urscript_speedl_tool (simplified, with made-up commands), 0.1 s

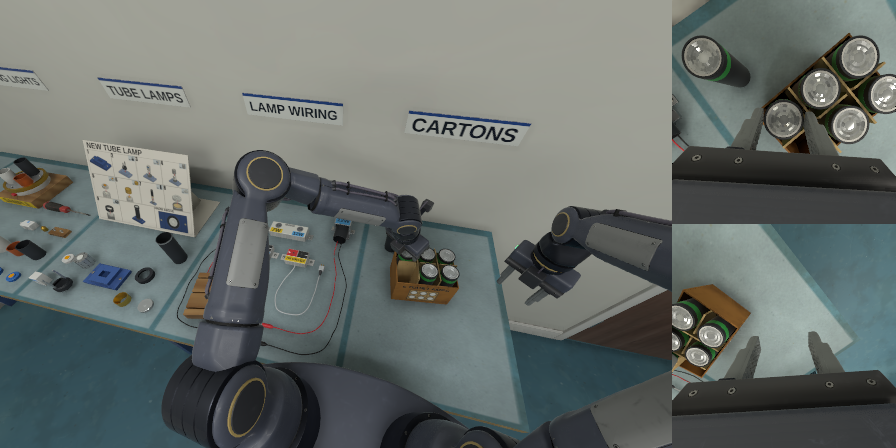R 418 571 283, 0 100 0, 63 0 -78, 58. L 211 649 444, 26 94 21, 63 0 -78, 49. Base. Camera 799, 0 77 64, 100 0 0

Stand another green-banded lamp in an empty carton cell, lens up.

right: speedl(in_tool([0.000, 0.000, 0.000, 0.00, 0.00, 0.00]), a=5)
right: rq_move(121)
left: speedl(in_tool([-0.003, 0.000, 0.003, 0.00, 0.00, 0.00]), a=5)
left: rq_move(107)
set_base([0.000, 0.000, 0.00])
